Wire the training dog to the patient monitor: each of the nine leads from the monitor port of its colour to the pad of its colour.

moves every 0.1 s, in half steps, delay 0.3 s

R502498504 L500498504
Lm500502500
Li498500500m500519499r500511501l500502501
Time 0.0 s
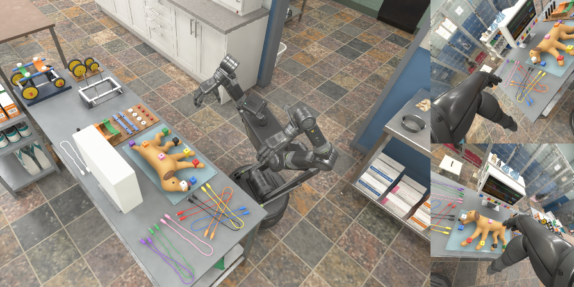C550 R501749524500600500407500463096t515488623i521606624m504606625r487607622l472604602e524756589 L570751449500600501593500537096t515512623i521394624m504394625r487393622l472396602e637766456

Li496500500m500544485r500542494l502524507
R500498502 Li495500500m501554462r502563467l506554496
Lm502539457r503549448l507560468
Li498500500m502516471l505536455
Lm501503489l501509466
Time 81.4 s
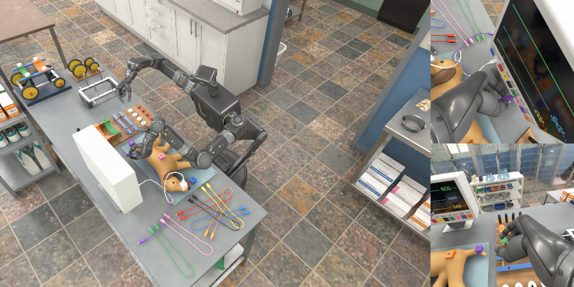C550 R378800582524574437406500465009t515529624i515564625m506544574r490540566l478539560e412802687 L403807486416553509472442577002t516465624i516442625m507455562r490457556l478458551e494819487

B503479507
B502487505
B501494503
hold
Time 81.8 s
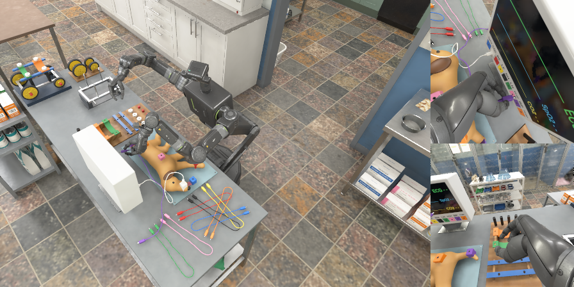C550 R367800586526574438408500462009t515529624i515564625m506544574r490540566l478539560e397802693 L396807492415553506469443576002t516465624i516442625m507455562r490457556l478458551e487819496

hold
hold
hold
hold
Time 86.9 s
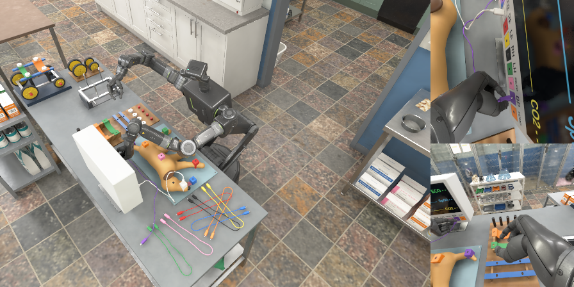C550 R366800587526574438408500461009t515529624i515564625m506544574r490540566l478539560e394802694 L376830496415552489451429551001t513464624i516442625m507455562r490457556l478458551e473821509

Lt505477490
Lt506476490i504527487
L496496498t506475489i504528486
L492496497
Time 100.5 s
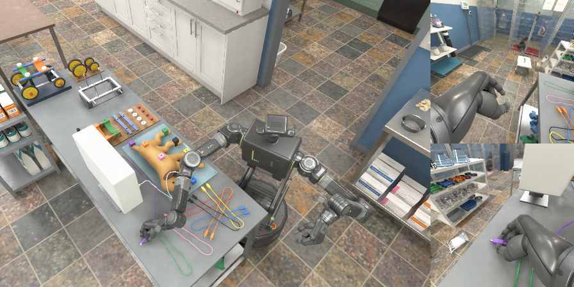C550 R427860394464581453421500561000t516536623i517558624m506544571r490540563l479539557e480808478 L598800376434574511517500599010t515471624i515435626m506457574r490460566l479461559e690818418

R498488502m500500497r500501497l500500498
R500470502t501506498m500500497l500501498
R506456500500496500500t501508498i501493498m500500497r500501498l500501498
R516450495500486500500
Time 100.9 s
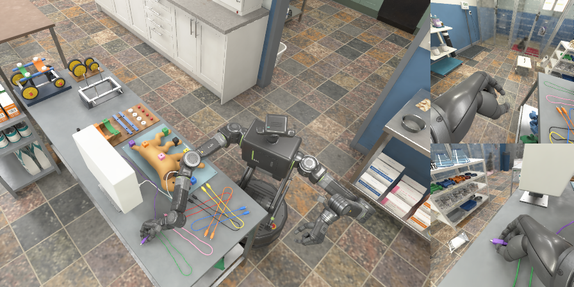C550 R428859394464581453421500561001t515535623i516558624m506544567r490540559l479539554e480808478 L599800376434574511517500599010t515471624i515435626m506457574r490460566l479461559e690818418

R525460488500476500500m500501498r499501499l500501499
R535480482500468500500
R539502479500464500500
R539518479500460500500r500502499l500501499
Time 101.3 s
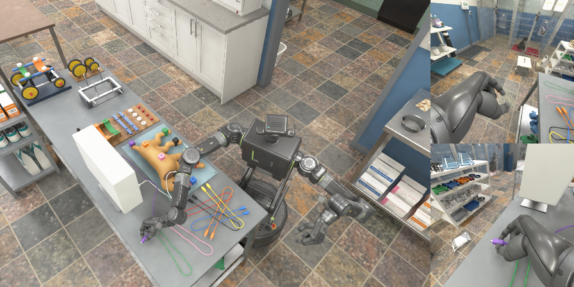C550 R430851393467581451417500556001t515535623i516559624m507544564r490541557l479541552e479804479 L599800376434574511517500599010t515471624i515435626m506457574r490460566l479461559e690818418

R531528484498468500500
R521536491
R512536495500494498500
R504526500
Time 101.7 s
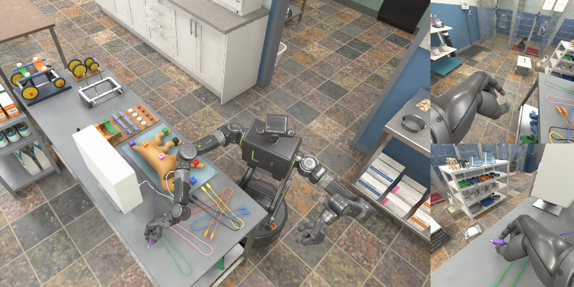C550 R438852389479581445406499534002t515535623i516559624m507545563r490542556l478542551e475802484 L599800376434574511517500599010t515471624i515435626m506457574r490460566l479461559e690818418

R500512502500500500500
hold
hold
hold
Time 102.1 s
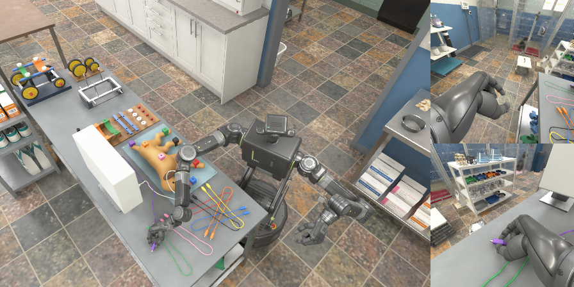C550 R440859387483581443404500529002t515535623i516559624m507545563r490543556l478542551e475805485 L599800376434574511517500599010t515471624i515435626m506457574r490460566l479461559e690818418

R500500504t501504499i501496499
Rt499500500i500499500
Rt500499500i500501500
R500496502t500498500i500502500
R500488502i500502500
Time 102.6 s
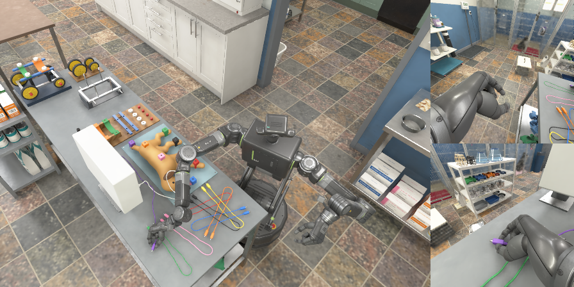C550 R440859387482581443405500530002t515535623i516559624m507545563r490543556l478542551e475805485 L599800376434574511517500599010t515471624i515435626m506457574r490460566l479461559e690818418

R500480504t500497500i499503500
R505470508
R509466513t500497500i500502500m500500502r500499502l500499501
R520466525t500497501i500503501m500500504r500500504l501497503
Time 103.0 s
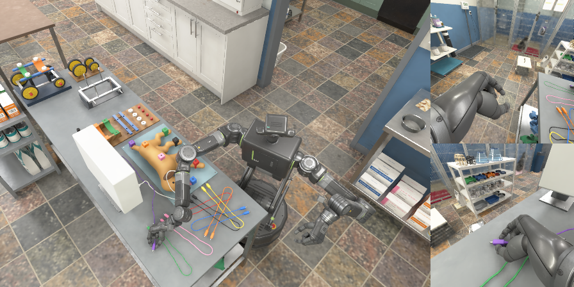C550 R440859387482581444405500530005t515533623i516561625m507545563r490543556l478542551e475805485 L599800376434574511517500599010t515471624i515435626m506457574r490460566l479461559e690818418

R526470534t500497501m500499504r500499504l500499504
R522480527t500497501m500499507r500497504l500500504
Ri500501500m500500504r500498504l501499504
Rm500501504r500499505l501499504
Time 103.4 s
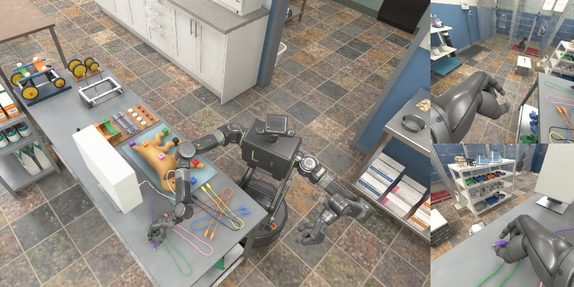C550 R442853390482581443405500530010t515530623i515565625m507545565r490542558l478541552e473801487 L599800376434574511517500599010t515471624i515435626m506457574r490460566l479461559e690818418

Rm500500502r500501503l501499503
R500498502m500500502r500500502
R499486508498496500500t500503499i500497499m500499502
R493468514498488500500t501511497i501489497m499500500r500500499l500500499
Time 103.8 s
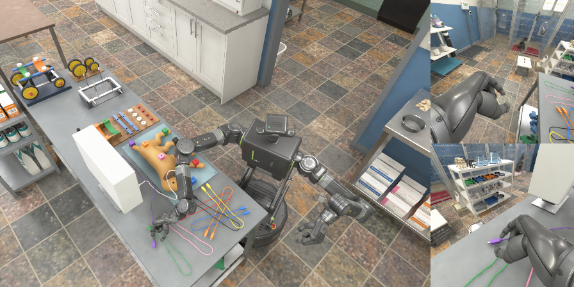C550 R445851393482580443405500530014t515527624i515567626m507544571r490540564l479539558e472799490 L599800376434574511517500599010t515471624i515435626m506457574r490460566l479461559e690818418

R487462521500478500500t500503499i500497499m500500501r500500501l500500501
R485474521500468500500t501509498i501491498m500500499r500500499l500500499
R485488519500462500500t502516495i503485495m500500497r500500497l501500497
R485496517500460500500t502519493i503482493r500500497l501501497e475498554
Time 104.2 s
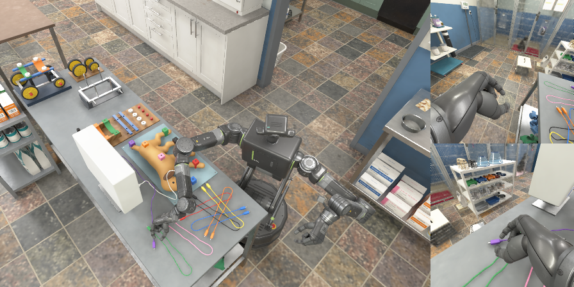C550 R444849394484580442404500527007t515531623i516563624m506543573r490540565l479539559e470798492 L599800376434574511517500599010t515471624i515435626m506457574r490460566l479461559e690818418

R487498517500460498500t499489503i498511503m500500502r500500502l500500502
R489502515500462498500r500500502l500500502
R491510511500468500500r500500502l500500502
R494522502500480500500i499504501m500500501r500500501l500500501
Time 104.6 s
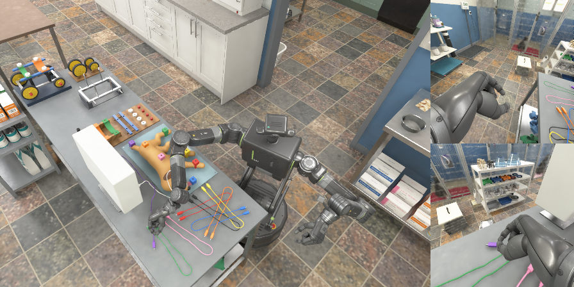C550 R442845397498580441400500503000t516542620i518552622m506544570r490540563l479539556e465797503 L598800376434574511517500599010t515471624i515435626m506457574r490460566l479461559e690818418

R498526496
R500520494500498500500
R502510496
hold
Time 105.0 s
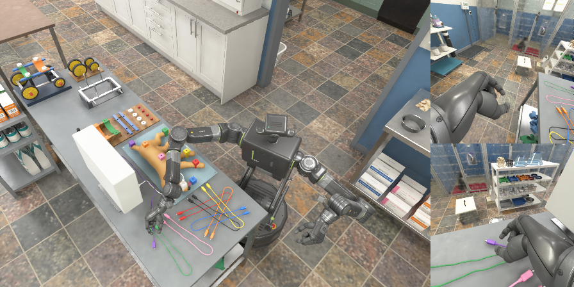C550 R441848399511581442402500481009t515529624i515564625m506544574r490540565l479539559e462799510 L598800377434574511517500599010t515471624i515435626m506457574r490460566l479461559e690818418

R500498502
hold
hold
R492514476500502500500
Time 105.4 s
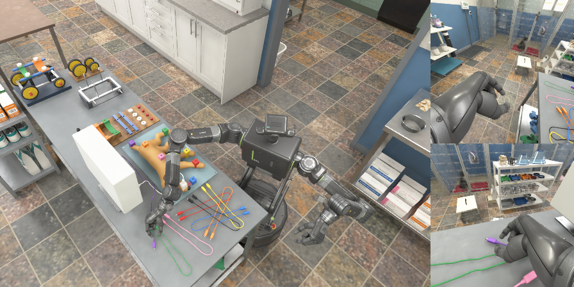C550 R441851397512581442402500480010t515529624i515564625m506544574r490540566l478539560e462800509 L598800376434574511517500599010t515471624i515435626m506457574r490460566l479461559e690818418

R487530455500504500500
R489536459
R495530480
R498520496
R500512502
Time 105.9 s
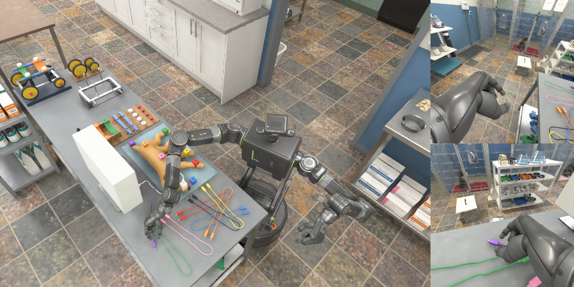C550 R440854393511581442402500481010t515529624i515564625m506544574r490540566l478539560e464802504 L598800377434574511517500599010t515471624i515435626m506457574r490460566l479461559e690818418

hold
hold
R500498502
hold
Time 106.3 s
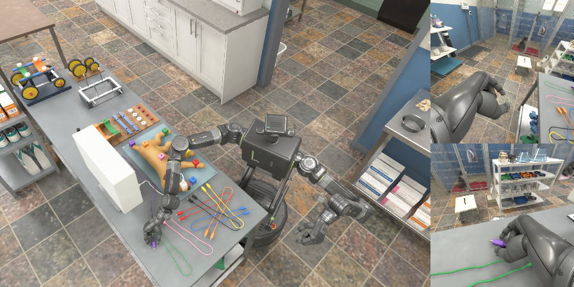C550 R439859390511581442402500482010t515529624i515564625m506544574r490540566l478539560e465805500 L598800377434574511517500599010t515471624i515435626m506457574r490460566l479461559e690818418

hold
Rt499504500i500496500
hold
Rt500504500i501495500
Rt500504500i501495500
Rt500504500i501495500
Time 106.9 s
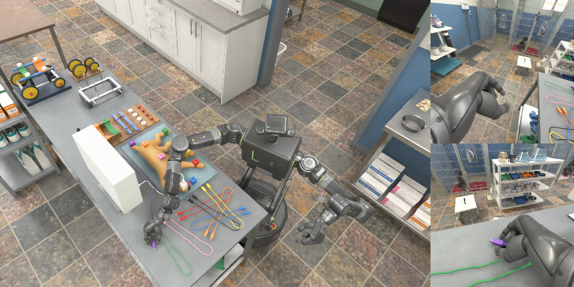C550 R439859390511581442402500482009t515530624i515563625m506544574r490540566l478539560e465805500 L598800376434574511517500599010t515471624i515435626m506457574r490460566l479461559e690818418

R500494502t500502499i500497499
R500480502t501510497i502490496m500500498r500500498l501500498
R500458502t502518494i503483493m500500497r500500497
R502438502505494508500t501511497i501491497m500500497r500500497l501500497
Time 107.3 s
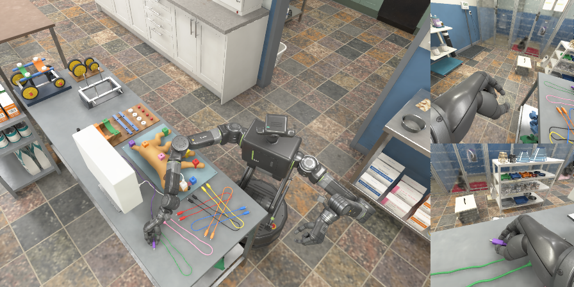C550 R439859390511581442402500482003t515533625i516559626m506544574r490540566l478539560e465805500 L598800376434574511517500599010t515471624i515435626m506457574r490460566l479461559e690818418

R504430502511488515500m500500497r500500497
R504426502517482521500m500500497r500500497l501500497
R504426500522480525500m500500497r500500497
R502426500522478527500
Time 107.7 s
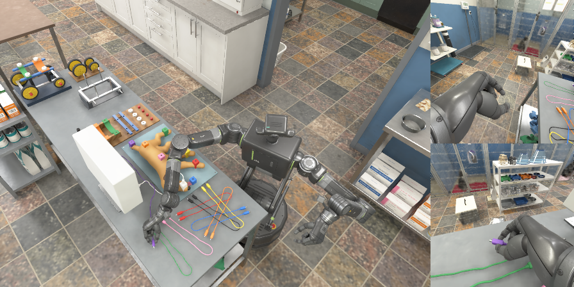C550 R439853390510581443402499481001t515534624i517557625m507544571r490540563l479539557e465802501 L598800376434574511517500599010t515471624i515435626m506457574r490460566l479461559e690818418

R504428502522478527500m500500497r500501497l500500498e517458487
R504428502520478527500e517460489
R504426502522478529500m500500497l500501498e519460487
R504426502522478529500m500500497r499501498e521464487
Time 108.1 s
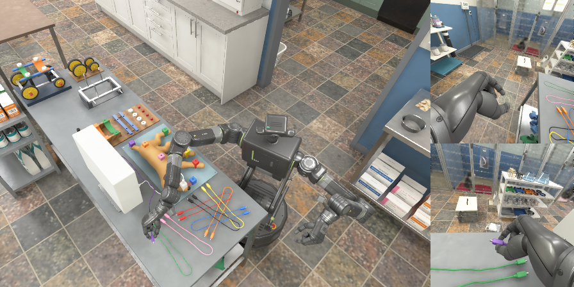C550 R439839390503589455407487467001t515534624i516558625m507544568r491540560l480539554e467794500 L598800376434574511517500599010t515471624i515435626m506457574r490460566l479461559e690818418

R506430502522478527500
R506432502520478527500
R508430505520478527500m500501499r500502499l500501499
R513430511522478527500
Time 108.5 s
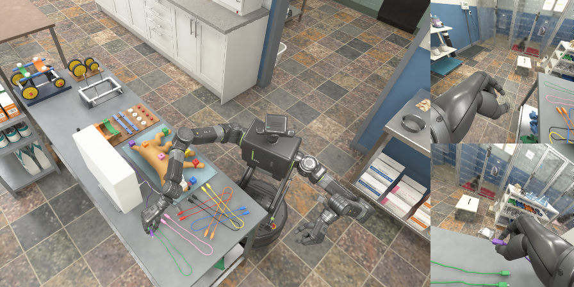C550 R440825391491595469417476450002t515534624i516558625m507544564r490541557l479540552e471786498 L599800376434574511517500599010t515471624i515435626m506457574r490460566l479461559e689818418

R517432517522478527500
R522438525522478527500
R528448532522478527500
R535466542522478527500
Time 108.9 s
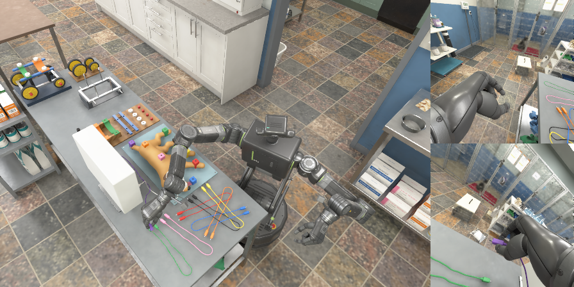C550 R441811392477595481431470435002t515534624i516558625m507545563r490543556l479541551e474780497 L598800376434574511517500599010t515471624i515435626m506457574r490460566l479461559e689818418

R541486549522478527500
R544506553522478527500
R542518553522478527500t502512496i502488496l500501500
R541528549522478527500t502515494i503486494e492488537
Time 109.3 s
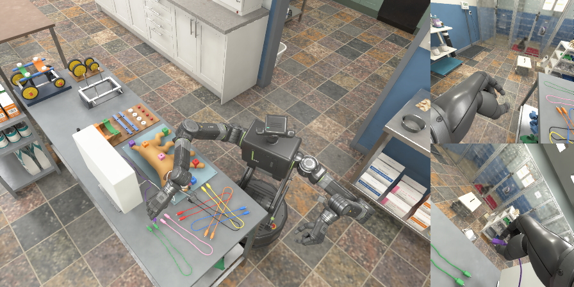C550 R446801398462592490448469420002t515534624i516558625m507545563r490543556l478541551e476774501 L599800376434574511517500599010t515471624i515435626m506457574r490460566l479461559e689818418

R539536548522478527500t502517493i503483493e494488534
R537544544522478527500t502519493i503481492
R533550540522478525500t503522492i504479491
R526558532522478525500t503523491i504478490
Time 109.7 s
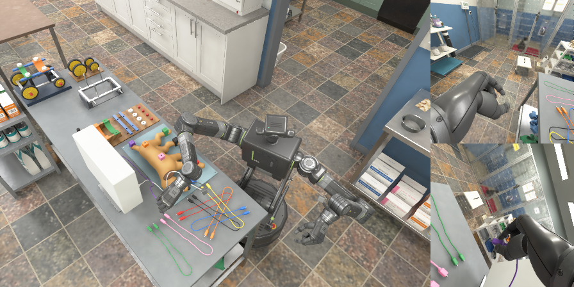C550 R454804408446584496466474410002t515535624i516557625m507545563r490543556l478542551e474771510 L598800376434574511517500599010t515471624i515435626m506457574r490460566l479461559e689818418

R520556525520480525500
R511538515513488515500t502519493i503481492
R505514508506496506500t501512496i501488495
Rt501509497i502491497
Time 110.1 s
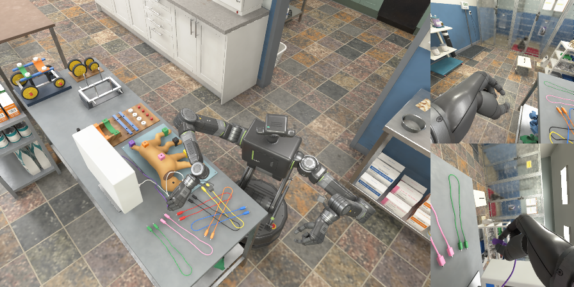C550 R460813415431573498485483403001t515535624i516557625m507545563r490543556l478542551e472770515 L599800376434574511517500599010t515471624i515435626m506457574r490460566l479461559e689818418

hold
hold
hold
hold
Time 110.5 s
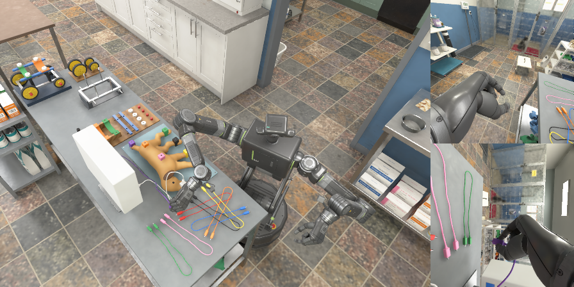C550 R461818417426568499491489401002t515535624i516558625m507545563r490543556l478542551e472771515 L598800376434574511517500599010t515471624i515435626m506457574r490460566l479461559e689818418

hold
B499498500
B497494500
B493487500
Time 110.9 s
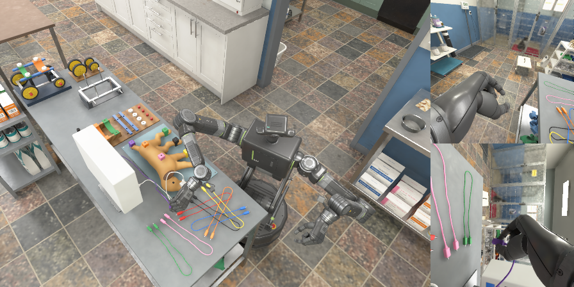C550 R461818417426568499491489401002t515535624i517558625m507545563r490543556l478542551e472771515 L598800376434574511517500599010t515471624i515435626m506457574r490460566l479461559e689818418

B489480500
B485473500
B481467500
R498498506 B479462500
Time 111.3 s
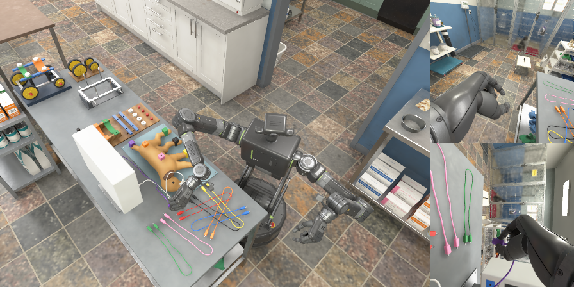C550 R459818420426568499491489401002t515535624i517558625m507545563r490543556l478542551e470771517 L597801379434574511517500599010t515471624i515435626m506457574r490460566l479461559e688818420

B476456499
B473452499
B470447499
B469444500
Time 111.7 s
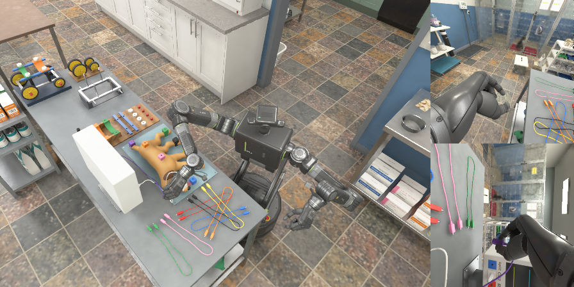C550 R450818435426568499491489401002t515535624i517558625m507545563r490543556l478542551e462771531 L588800395434574511517500599010t515471624i515435626m506457574r490460566l479461559e680818434

B468442500
B465438500
B465437499
B465436499
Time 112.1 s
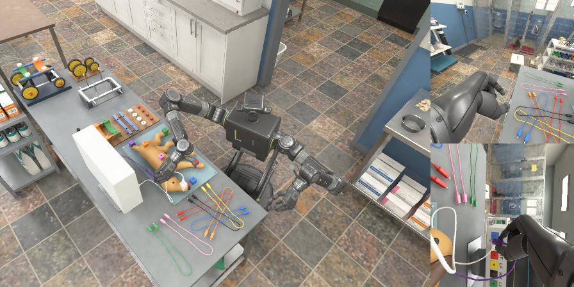C550 R437818458426568499491488401002t515535624i517558625m507545563r490543556l478542551e449771553 L574800417434574511517500599010t515471624i515435626m506457574r490460566l479461559e667818455

B465437499
B465438500
B466440500
B468442500
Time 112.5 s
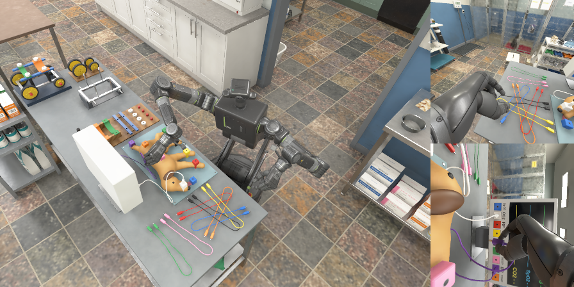C550 R423818482426568499491488401002t515535624i517558625m507545563r490543556l478542551e433771579 L560800440434574511517500598010t515471624i515435626m506457574r490460566l479461559e651818481

B470445499
B471448499
B473453500
Rt502509497 B477459500
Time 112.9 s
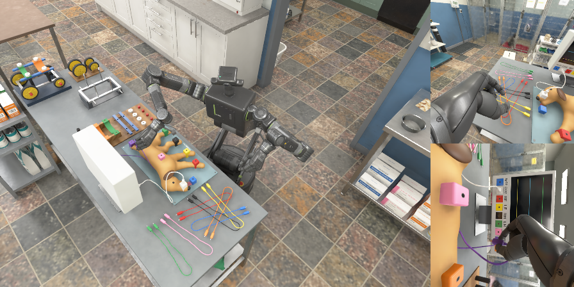C550 R406818511427568499491488401002t515535624i517558625m507545563r490543556l478542551e418771605 L543800469434574511517500598010t515471624i515435626m506457574r490460566l479461559e636818507

B480464500
B483469499
B487476500
B490482500
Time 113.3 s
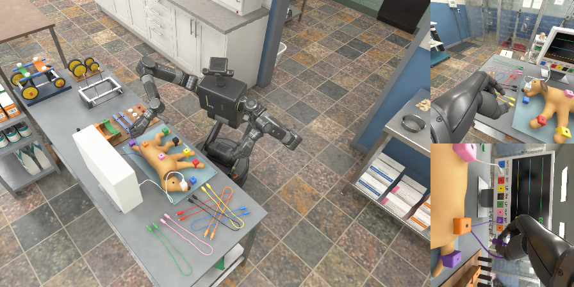C550 R394818530427568499491488401002t516535624i517558625m507545563r490543556l478542551e406771625 L531800489434574511517500598010t515471624i515435626m506457574r490460566l479461559e623818527

B494489500
hold
hold
R504502500502498502500 B500500500
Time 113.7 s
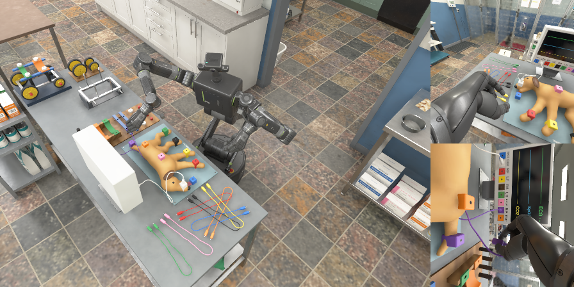C550 R388818540427568499491488401002t516535624i517558625m507545563r490543556l478542551e400771636 L525800498434574511518500598010t515471624i515435626m506457574r490460566l479461559e617818538

R506520506507492510500
R509544513513486517500
R507560512517482521500
R506562506515484519500
